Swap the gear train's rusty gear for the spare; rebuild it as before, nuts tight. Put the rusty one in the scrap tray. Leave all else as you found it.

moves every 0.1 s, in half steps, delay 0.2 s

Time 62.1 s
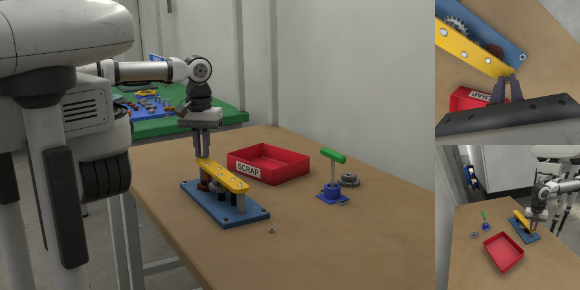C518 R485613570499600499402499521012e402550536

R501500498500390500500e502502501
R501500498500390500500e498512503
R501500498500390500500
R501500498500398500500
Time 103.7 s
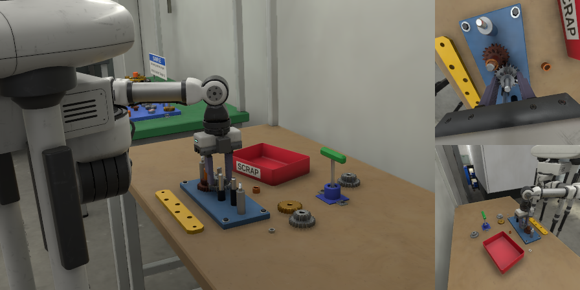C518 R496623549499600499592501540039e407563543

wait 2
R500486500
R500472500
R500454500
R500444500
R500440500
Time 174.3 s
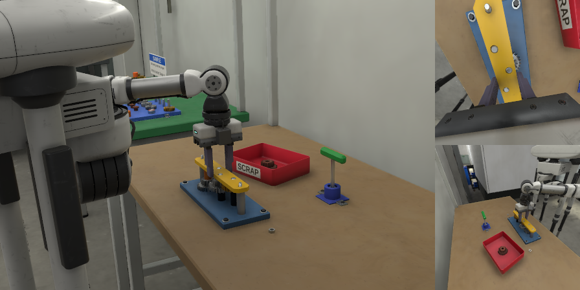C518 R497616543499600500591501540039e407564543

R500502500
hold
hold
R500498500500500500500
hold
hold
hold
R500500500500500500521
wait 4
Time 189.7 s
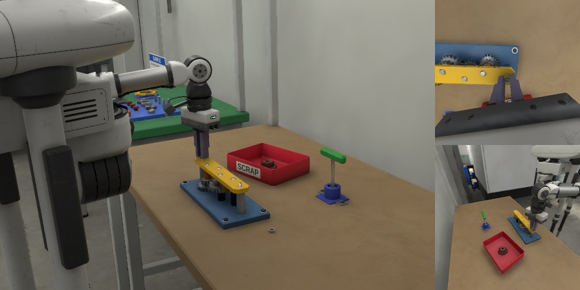C518 R485613570499600499445500584012e401564540

R499498502500610500500
R499498502500610500500e501488498
R499498502500610500500
R499498502500610500500
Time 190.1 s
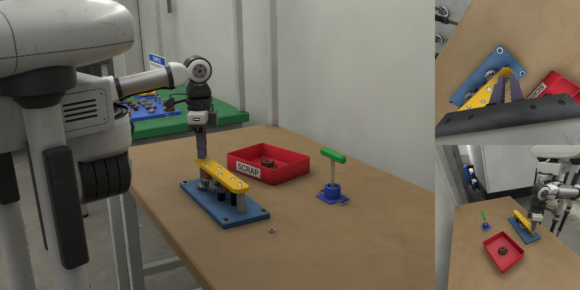C518 R485613570499600499523501597012e401568541

R499498502500610500500
R499498502500610500500e500500500
R499498502500610500500e500484497
R499498502500608500500
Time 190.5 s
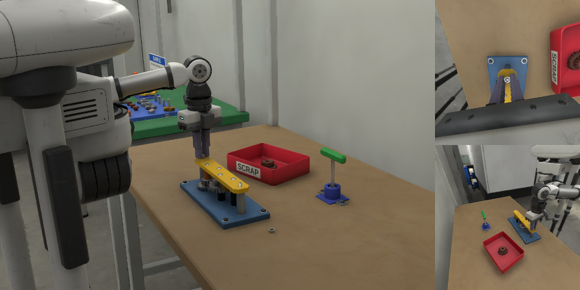C518 R485613570499600499586501551012e401568541

R500498503500610500500
R500498503500610500500
R500498503500606500500
R500498503500574500500
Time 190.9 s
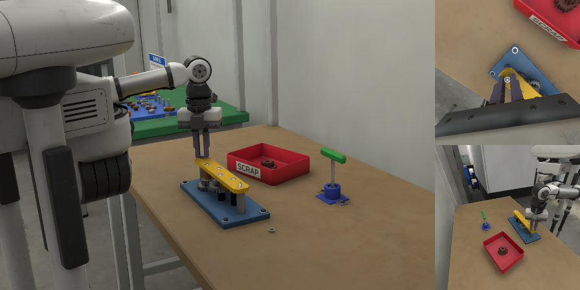C518 R485613570499600499599501484012e401568541

R500498503501532498500
hold
hold
R500500500500500500500
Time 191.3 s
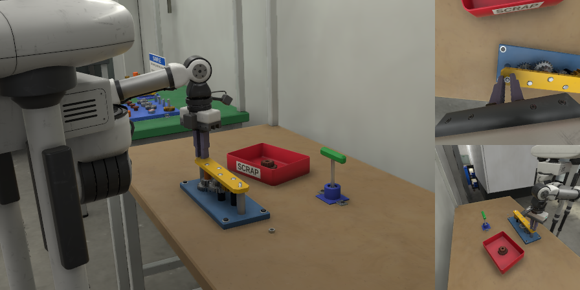C518 R485613570499600499570500428012e402570541

hold
hold
hold
R500500500500500500510
R500500500500500500507
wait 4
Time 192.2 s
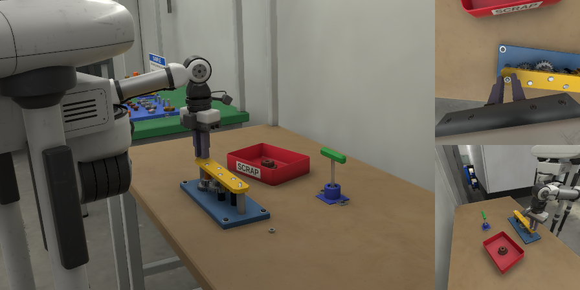C518 R485613570499600499569500428019e402570541

R500500500500488500500
R500498500502450501500
R500498503502412501500
R502498501500394500500
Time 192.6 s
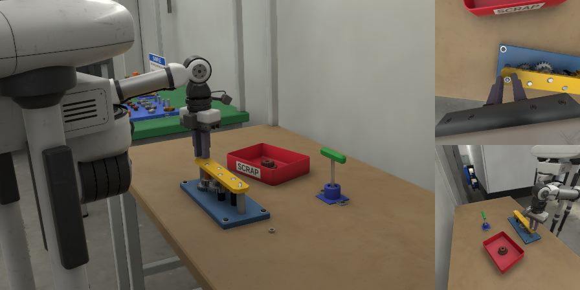C518 R485613570499600499574500433019e402570541

R500500500500390500500
R500500500500390500500
R500500500501390498500
R500500500500390500500
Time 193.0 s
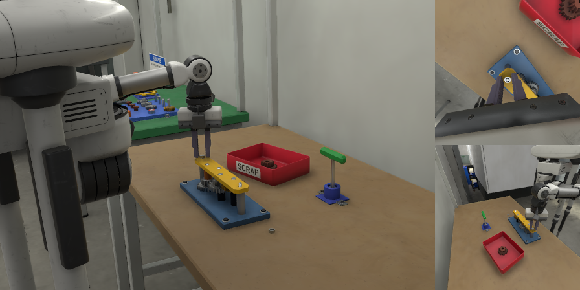C518 R485613570499600499600501503019e402566541

R500498500500390500500
R500500500500390500500
R500500500500390500500
R500500500500390500500
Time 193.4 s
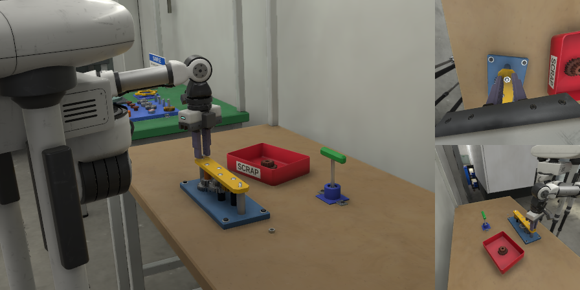C518 R485613570499600499567501574019e401562540

R500500500500390500500
R500500500500390500500
R500498500502390501500e500476493
R500500500502390501500
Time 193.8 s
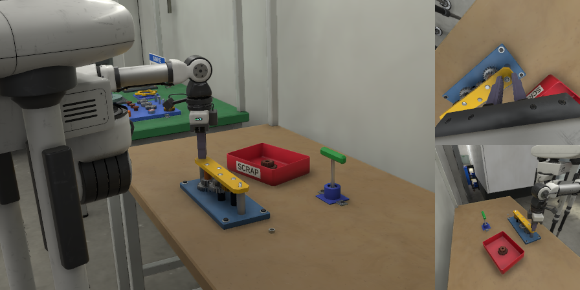C518 R485613570499600499503501600019e401557538

R501500498500390500500
R501500498501390498500
R500500500501390498500e500494497
R500500500500390500500e499506502
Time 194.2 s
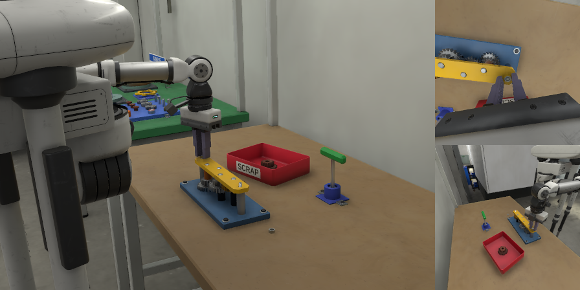C518 R485613570499600499430500571019e402551537

R500500500500390500500
R500500500500390500500e502500501
R500498500500390500500e500506503
R500500500500390500500
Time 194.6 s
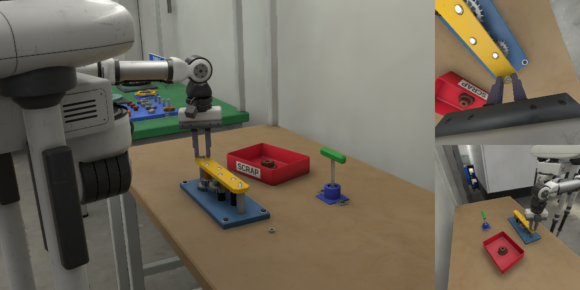C518 R485613570499600499401499488019e402549536

R500500500500390500500e502502501
R500500500500390500500e500508503
R500502500500400500500
R500500500502438501500
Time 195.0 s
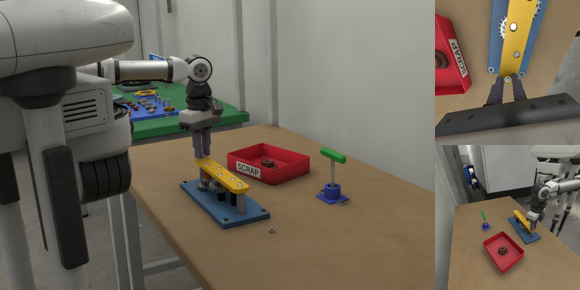C518 R485613570499600499439499420019e402549536

R500498500500478500500
hold
R500500500500500500490
R500500500
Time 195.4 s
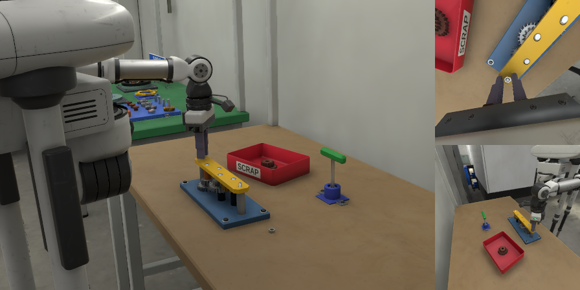C518 R485613570499600499473499404019e402548536

hold
hold
R500500500500510500500
R500500500500550500500
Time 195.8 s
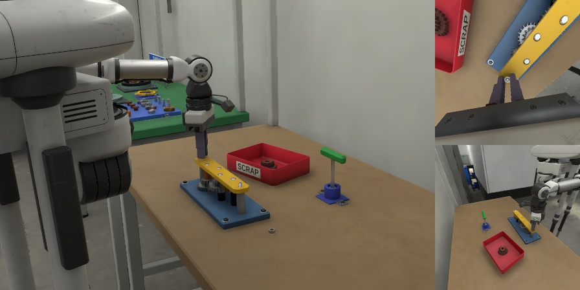C518 R485613570499600499473499404012e402548536

R499500502500588500500
R499500502500606500500
R500500503500610500500
R500500503500610500500e497534510
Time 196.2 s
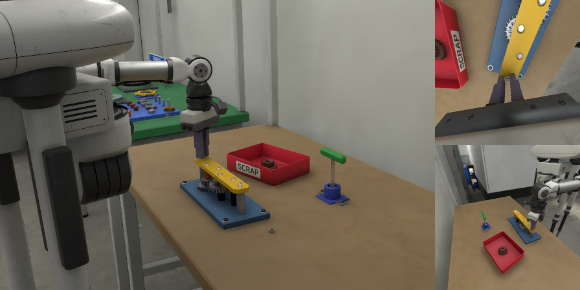C518 R485613569499600499435499424012e402550537

R500500503500610500500
R500500503500610500500
R500500503500610500500
R500500503501610498500
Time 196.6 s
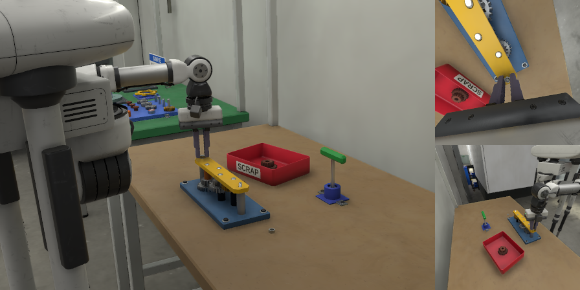C518 R485613569499600499400499494012e401557538

R500500503501610498500
R500500503500610500500
R500500503500610500500
R502500501498610499500
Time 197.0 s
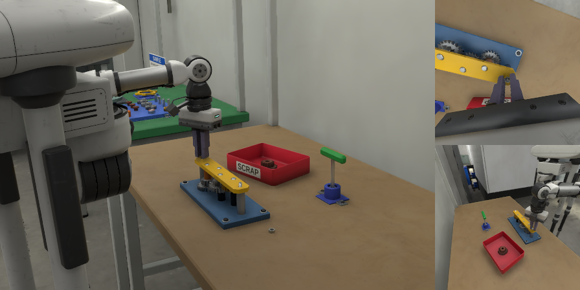C518 R485613569499600499427499568012e401562540

R502500501498610499500
R502500501500610500500
R502500501501610498500
R502500501498610499500e497494498
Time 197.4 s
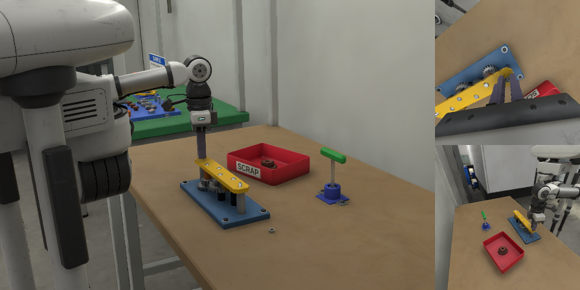C518 R485613570499600499498501600012e401566540

R502500501500610500500
R503500500500610500500
R501500498500610500500
R501500498500610500500e500500500
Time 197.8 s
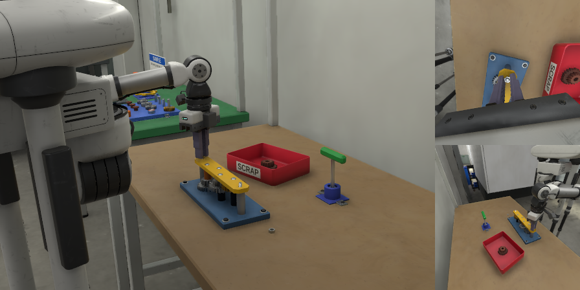C518 R485613570499600500571501571012e401566541

R501500498500610500500e500484497
R501500498498610499500
R501498498499610502500
R501498498499612502500
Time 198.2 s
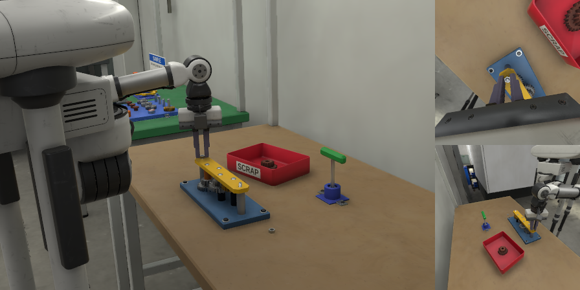C518 R485613570499600500600501498012e401567541

R498498499500600500500
R498498499500562500500
hold
hold
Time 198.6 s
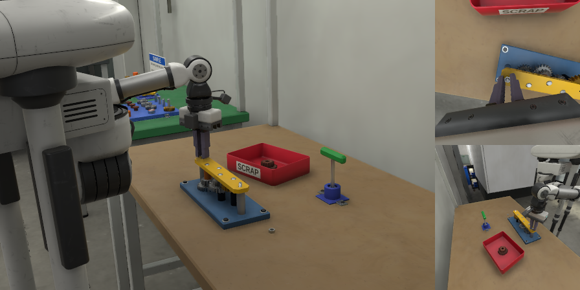C518 R485613570499600500576501435012e402569541

R498498499500500500510
R498498499500500500507
hold
R498498499499498502500
hold
R500502500500470500500
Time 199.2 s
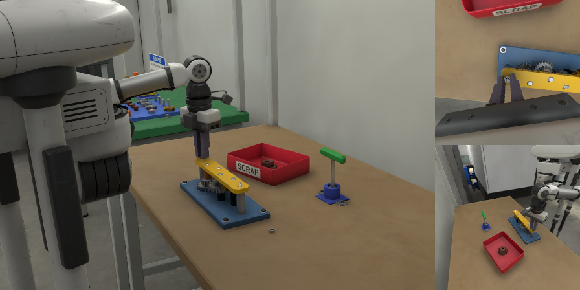C518 R485613570499600500569500428016e401570541

R500502500500428500500
R500500500500400500500
R500500500500392500500
R500500500500390500500
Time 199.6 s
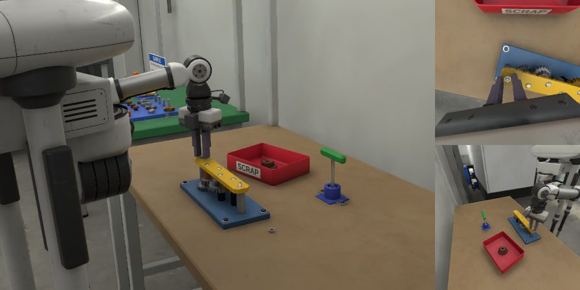C518 R485613570499600499585501447019e401568541

R500500500500390500500
R500500500500390500500
R500498500501390498500
R500498500501390498500
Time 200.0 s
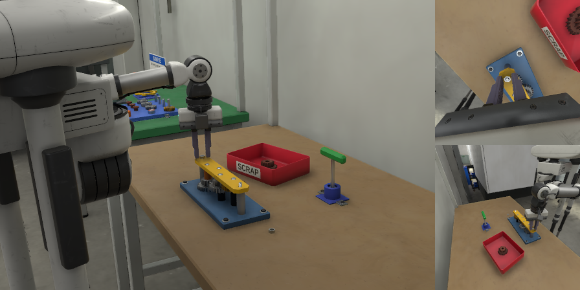C518 R485613570499600499597501523019e401565540

R500500500500390500500
R502502501500390500500
R500500500500390500500
R500500500500390500500
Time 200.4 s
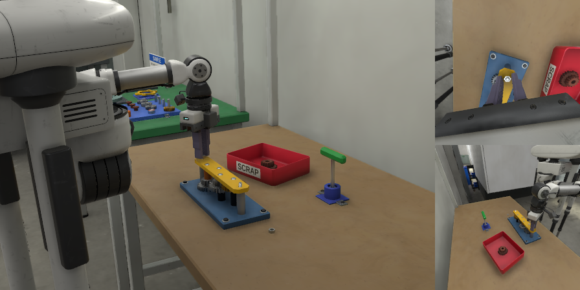C518 R485613570499600499550501586019e401560539

R500500500500390500500
R501500498500390500500
R500500500500390500500
R500498500501390498500
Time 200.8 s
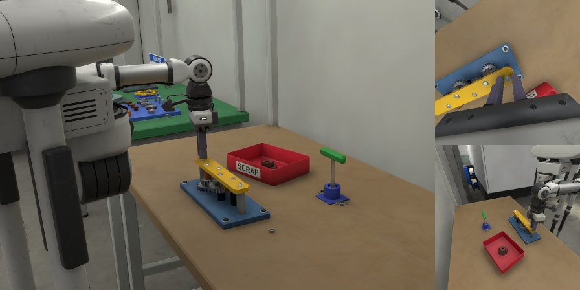C518 R485613570499600499473501596019e402554538

R500500500502390501500e498498499
R500500500500390500500
R502500501500390500500e500500500
R500498500500390500500e499504502
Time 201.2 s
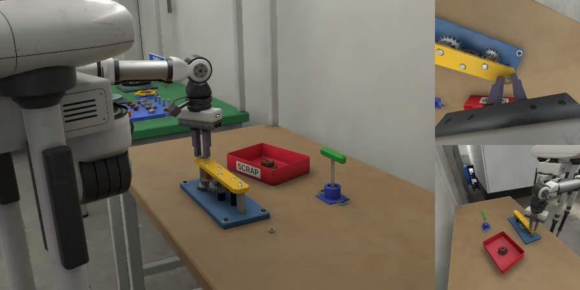C518 R485613570499600499412499547019e402550536

R501500498500390500500
R500502500500390500500e499506502
R500500500500390500500e499508502
R500500500500390500500
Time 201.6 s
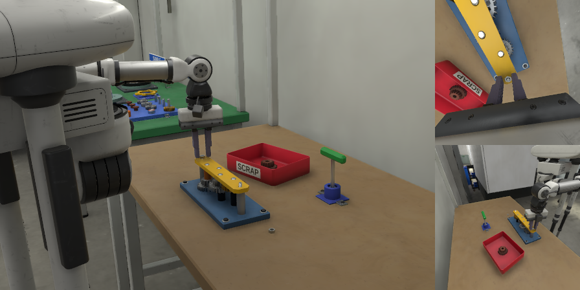C518 R485613570499600499405499469019e402550536

R500500500502390501500
R500500500500418500500
R500500500500460500500
hold
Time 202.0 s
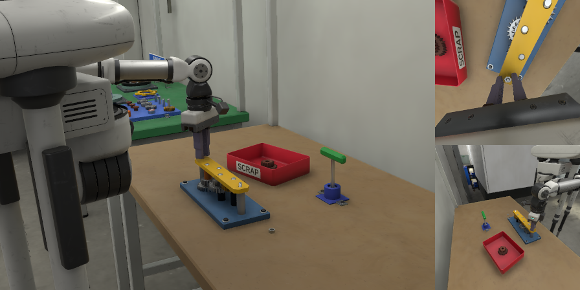C518 R485613570499600499457499410019e402547536

R500500500500500500490
hold
hold
hold
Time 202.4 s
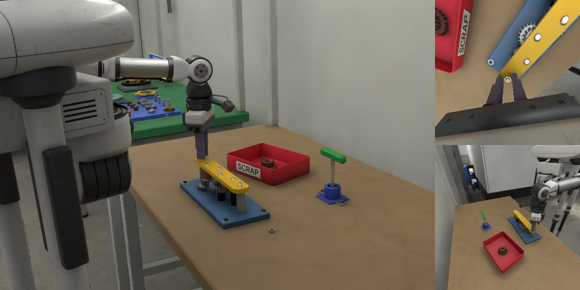C518 R485613570499600499473499404019e403546535

hold
R500500500500528500500
R500500500500572500497
R500500500500600500497e494534511
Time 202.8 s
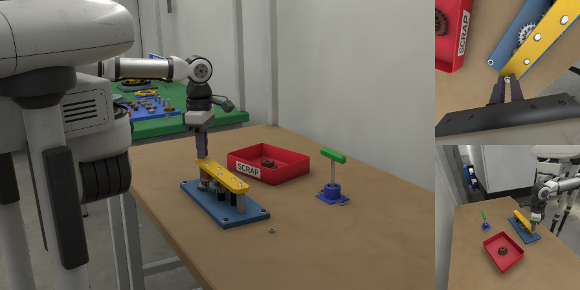C518 R485613570499600499471499404012e403546535

R500500500500608500497
R500500500500610500500
R500500500500610500500
R502500501500610500500
